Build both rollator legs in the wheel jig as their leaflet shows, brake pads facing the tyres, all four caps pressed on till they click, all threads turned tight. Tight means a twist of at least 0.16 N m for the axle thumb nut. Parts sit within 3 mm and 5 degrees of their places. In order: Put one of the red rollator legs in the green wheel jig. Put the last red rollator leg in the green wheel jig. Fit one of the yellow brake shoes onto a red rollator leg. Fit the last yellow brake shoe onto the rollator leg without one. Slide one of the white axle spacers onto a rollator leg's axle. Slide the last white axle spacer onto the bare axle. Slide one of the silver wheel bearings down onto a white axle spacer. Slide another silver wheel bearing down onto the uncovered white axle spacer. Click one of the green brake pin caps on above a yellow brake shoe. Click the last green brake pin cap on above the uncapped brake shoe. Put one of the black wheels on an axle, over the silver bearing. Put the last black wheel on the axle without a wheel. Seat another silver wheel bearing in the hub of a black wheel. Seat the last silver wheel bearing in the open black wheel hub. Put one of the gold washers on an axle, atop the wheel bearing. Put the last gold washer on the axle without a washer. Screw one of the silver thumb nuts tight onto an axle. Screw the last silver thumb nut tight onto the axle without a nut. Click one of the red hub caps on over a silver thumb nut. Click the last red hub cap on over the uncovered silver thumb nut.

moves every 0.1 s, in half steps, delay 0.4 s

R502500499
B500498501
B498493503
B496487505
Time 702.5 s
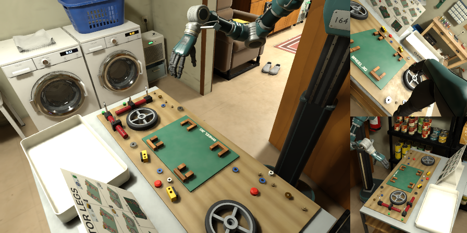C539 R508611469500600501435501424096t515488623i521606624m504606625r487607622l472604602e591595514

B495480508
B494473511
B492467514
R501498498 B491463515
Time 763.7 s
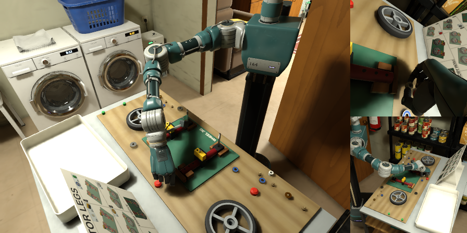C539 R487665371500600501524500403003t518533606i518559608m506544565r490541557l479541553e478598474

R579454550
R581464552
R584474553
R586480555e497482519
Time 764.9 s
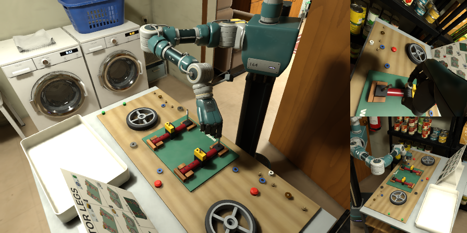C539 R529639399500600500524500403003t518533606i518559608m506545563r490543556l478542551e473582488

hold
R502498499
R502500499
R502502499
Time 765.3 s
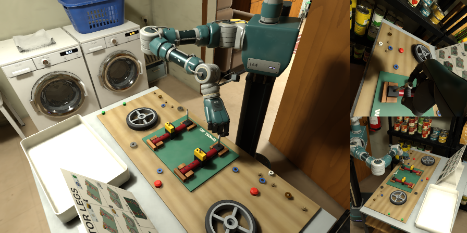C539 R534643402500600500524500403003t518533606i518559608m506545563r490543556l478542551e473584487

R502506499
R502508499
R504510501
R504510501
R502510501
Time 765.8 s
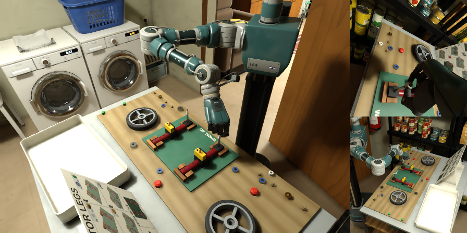C539 R534643402500600500524500403003t518533606i518559608m506545563r490543556l478542551e473584487

R502512501
R502512501
R502510501
R502510501
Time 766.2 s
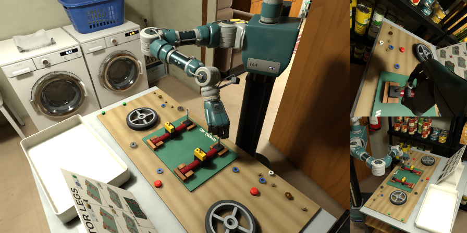C539 R534645402500600501524500403003t518533606i518559608m506545563r490543556l478542551e473585487

R502512501
R502512499
R504510499e498500501
R504510501e500498500
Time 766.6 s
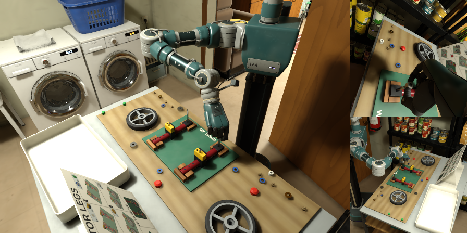C539 R534648402500600501524500403003t518533606i518559608m506545563r490543556l478542551e473587486

R502510501
R502512501
R502510501
R502510501
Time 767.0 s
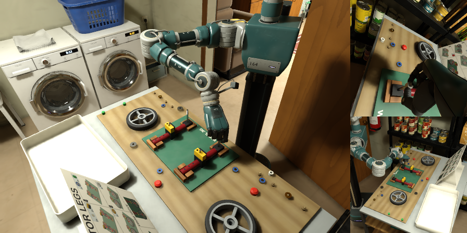C539 R534650402500600500524500403003t518533607i518559608m506545563r490543556l478542551e473587486

R502510499
R502512499
R502512501
R502510501
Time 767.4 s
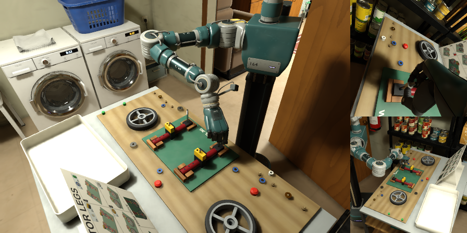C539 R534652402500600501524500403003t518533606i518559608m506545563r490543556l478542551e473588486

R502510501
R504510501
R504510501t500510495i502489493
R502510499
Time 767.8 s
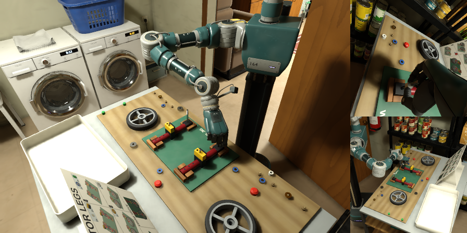C539 R534655402500600501524500403003t518533606i518559608m506545563r490543556l478542551e473590486

R502512499
R502512501
R502510501
R502510501
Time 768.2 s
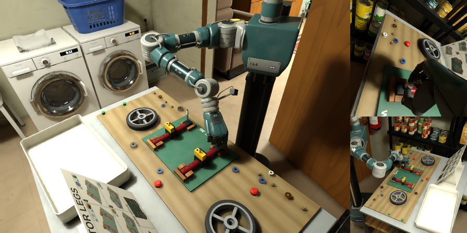C539 R534657402500600500524500403003t518533606i518559608m506545563r490543556l478542551e473591485

R502510501
R502510501
R502510501
R502508501
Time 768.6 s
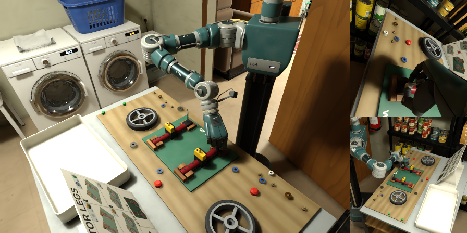C539 R534660402500600500524500403003t517533606i518559608m506545563r490543556l478542551e474592485

hold
hold
Rt500507497i501493496
R502500501t500502499i500498499
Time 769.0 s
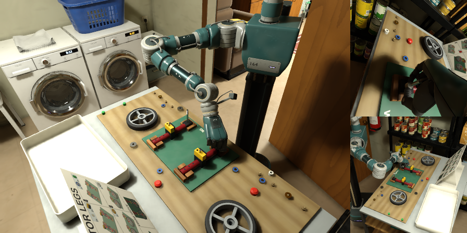C539 R534662402500600500524500403004t517533606i518559608m506545563r490543556l478542551e474594485

R502498501t500499500i500501500
R502494501t500498500i500501500
R504484499t500497500i500502500
R504468499t500497500i500502500
R502446501t500493501i499508500m500499503r500499502l500499501e497466505
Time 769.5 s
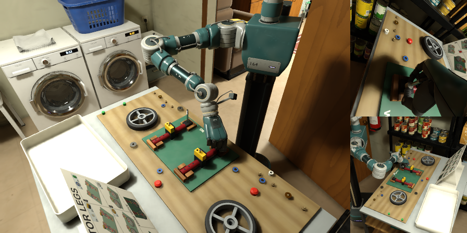C539 R534662402500600500524500403004t517533606i518559608m506545563r490543556l478542551e474594485

R504428501t499490501i498511500m500499507r500497503l501498505
R518422491500498500500t499492501m500499509r500499505l500499504
R537430477500496500500t499496499m500499507r500499503l501498504
R563456459500492500500i500502500m500500505r500501505l500499504
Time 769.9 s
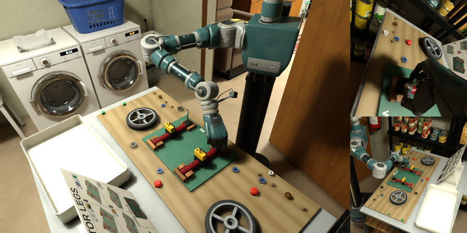C539 R534659402500600500524500403008t517530606i518561608m506545563r490543556l478542551e474592485

R583484447501490502500r500499505l501499504e531488410
R592504443500486500500r500499505e542498401
R592512443500484500500m500500501e545504408
R588522444500484500500l500500501e550512413
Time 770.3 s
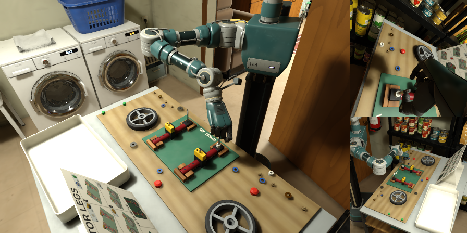C539 R536645400500600500525500403021t517521607i517571608m506543570r490541560l478540554e474584483

R587530446498484501500e554522418
R583542447498486501500e554530426
R574554454498486501500
R557566465500488500500
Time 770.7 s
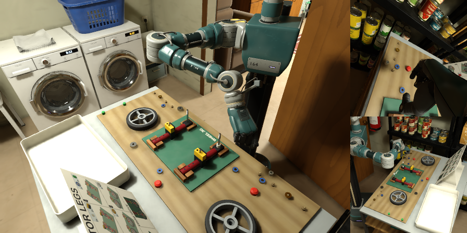C539 R553643389500600501533501406022t516521606i517572608m506544574r490540565l479539559e483583462

R538566479498492499500
R518556489498496499500
R506544498e510524493
R502524501
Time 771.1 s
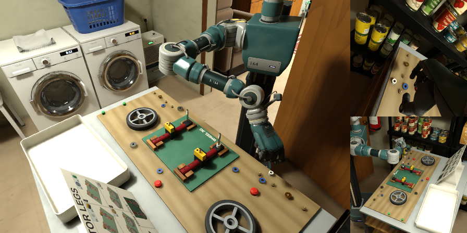C539 R572652376500600501545501411022t516521606i517572608m506543574r490540566l479539559e495588446

hold
hold
hold
R502510501t501505500i501495500
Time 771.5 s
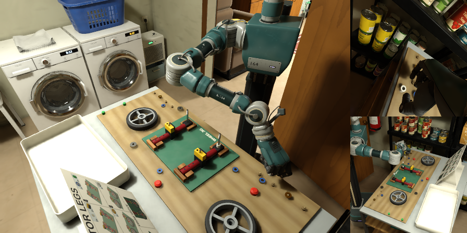C539 R577664373500600501549501413022t516521606i517572608m506543574r490540566l479539559e500596442

R501522502
R501526502i501495500
R500522500i500495500
R502516499t500501500i500495500
Rt500502500i500495500
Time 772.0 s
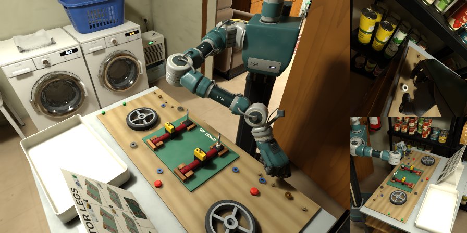C539 R577665373500600500549500413021t516522606i517572608m506543574r490540566l479539559e500597442

R502502501t500503500i500495500
R502500501t500504500i500495500
Rt501504500i501495500
Rt501504500i501495500
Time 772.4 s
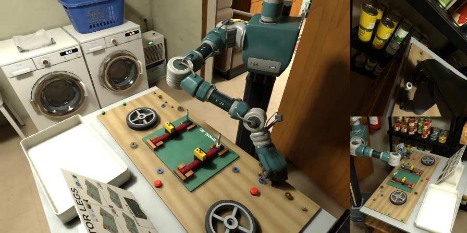C539 R577670373500600500549500413013t517526606i518565608m506543574r490540566l479539559e500600442

Rt500504500i501495500
Rt500501499i500497498
Rt500505497i501494496m500500497r500500498l500501498
Rt501509494i502491493r500500497l501500497
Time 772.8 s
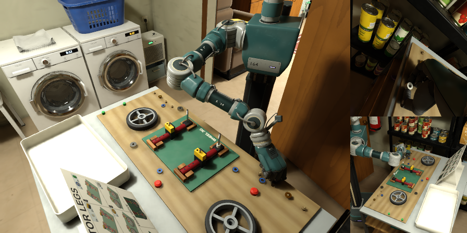C539 R577671374500600500549500413006t517530606i518559608m506543574r490540566l479539559e500600442

Rt501510495i502491494m500500497l501501497
Rt501511495i502488494m500500497r500500497l501501498
R502498501t501510495m500500497r500500497l501500498
R502484501m500500497l500500498
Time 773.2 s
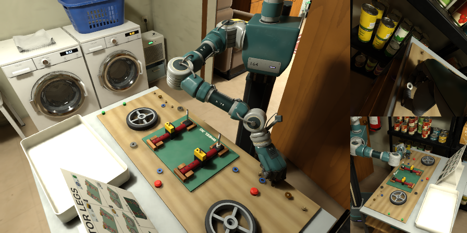C539 R577670373500600500549500413004t517531606i518557608m506543574r490540566l478539559e500600442

R501466502500502500500m500500497r500500497l500500498
R494448508500504500500
R487436518501504502500i502488493m500500497r500501497l500501498e479456514
R468430532501506502500e465452531
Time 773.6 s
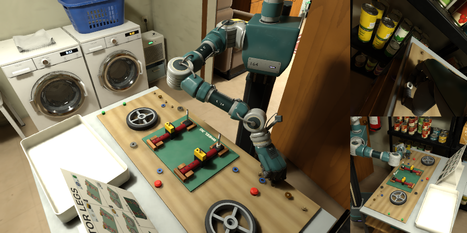C539 R577671373500600500549500413003t518533606i519558608m506543570r490540562l479540556e500600442

R453432547500508500500e452456549
R442442558500510500500m500501498r499501498l500501498e444462566
R438452566500512500500e444468574
R434460567500512500500
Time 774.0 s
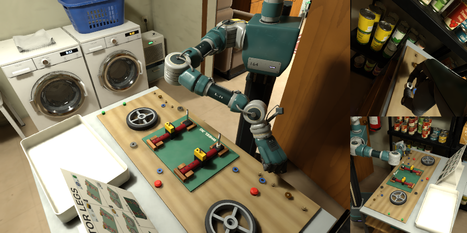C539 R575661375500600500547500412003t518533607i518558609m506543566r490540559l479540553e497594444

R430468570502512499500m500501499r500502499
R428474570502514501500
R429478572502514501500
R429482572502514501500e463490610
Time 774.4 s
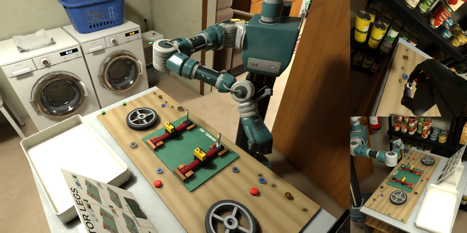C539 R563648386500600499540499408003t518533607i518558609m506544564r490541557l478542551e486586457

R427484573502512499500e471492618
R427488573500512500500e479498624
R427490573501512502500
R429494572502512501500
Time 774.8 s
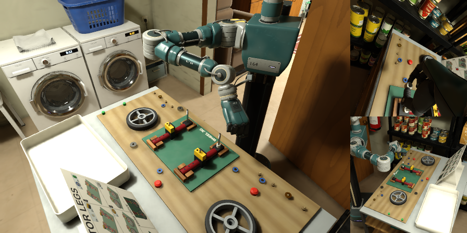C539 R547642401500600500531500405004t518533607i518558609m506545563r490543556l478542551e476583477

R429496572502512499500
R427496571500512500500
R428500570501510502500
R438504561502506501500
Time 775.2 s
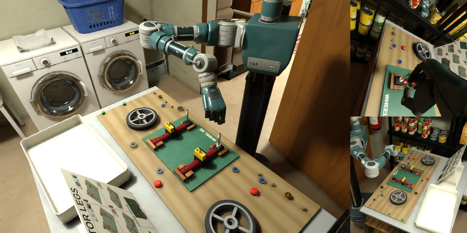C539 R531639417500600499522499402004t518533607i518558609m506545563r490543556l478542551e471583503

R450508552502504501500
R466514535
R481518520500502500500
R494514508
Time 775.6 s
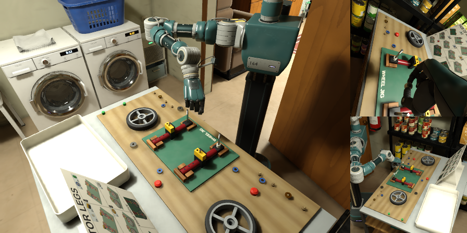C539 R515639432500600500513500401004t518533607i518558609m506545563r490543556l478542551e475586530

hold
hold
hold
R502500499
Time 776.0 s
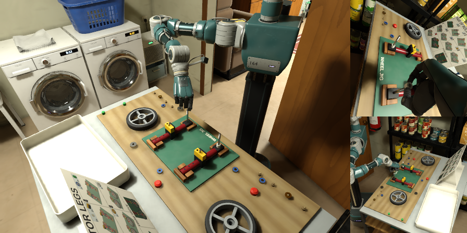C539 R507641440500600500511500401004t518533607i518558609m506545563r490543556l478542551e480588542

R502500499501500502500
R502504499
R504508499
R504510499
R502510501
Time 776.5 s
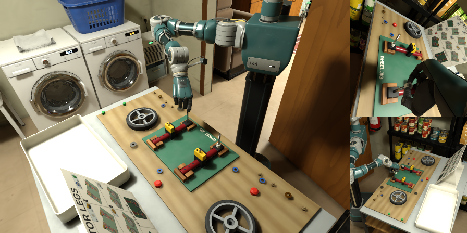C539 R506642440500600500511500401004t518533607i518558609m506545563r490543556l478542551e480588543

R502510501
R502510501
R504512499
R504512499
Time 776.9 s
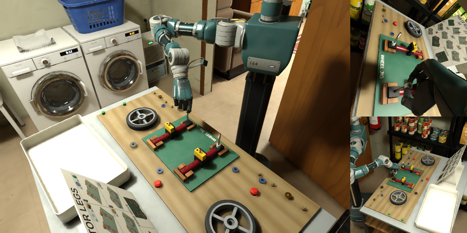C539 R506644440499600501511501401004t518533607i518558609m506545563r490543556l478542551e480588542

R502510501
R502510501
R502510501
R504510501
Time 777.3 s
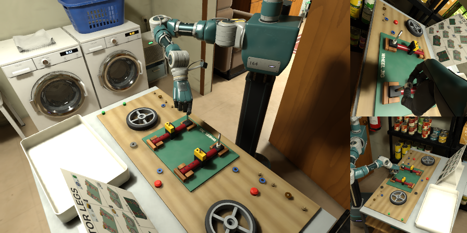C539 R506647440499600501511501401004t518533607i518558609m506545563r490543556l478542551e480589542

R504510501
R504512501
R502512499
R502510499
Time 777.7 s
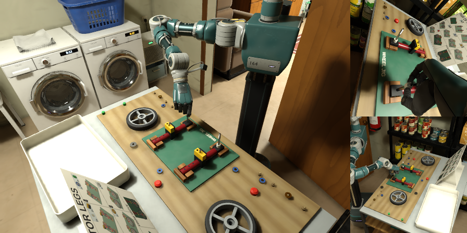C539 R506649440499600501511501401004t518533607i518558609m506545563r490543556l478542551e479589542

R502510501
R502510501
R502510501
R504510499
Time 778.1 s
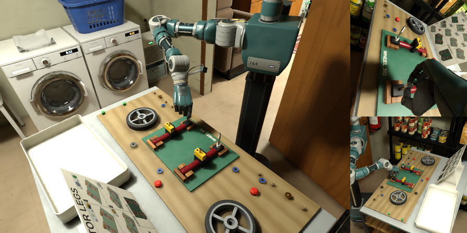C539 R506651440500600501511501401004t518533607i518558609m506545563r490543556l478542551e479589541

R502510499
R502510501
R502510501
R502512501
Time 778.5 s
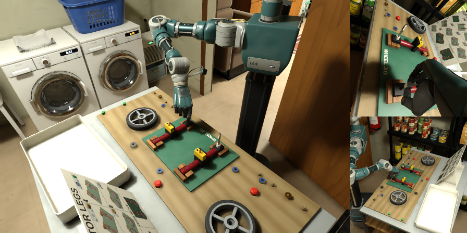C539 R506654440500600500511501401004t518533607i518558609m506545563r490543556l478542551e479589541

R504512501
R504510501
R502510499
R502510499
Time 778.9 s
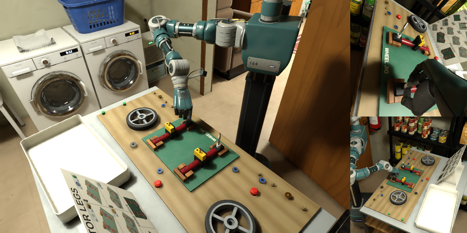C539 R506656440500600500511501401004t518533607i518558609m506545563r490543556l478542551e479589540

R504510501t500510494i503487492
R504512501
R502512501
R502510501
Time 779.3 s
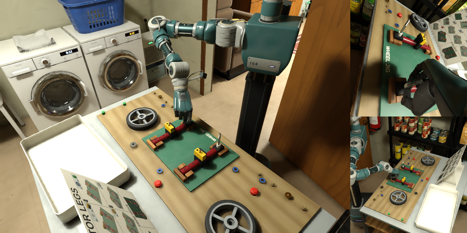C539 R506659440500600500511501401004t518533607i518558609m506545563r490543556l478542551e479590540

R502506501
R502504499
hold
hold
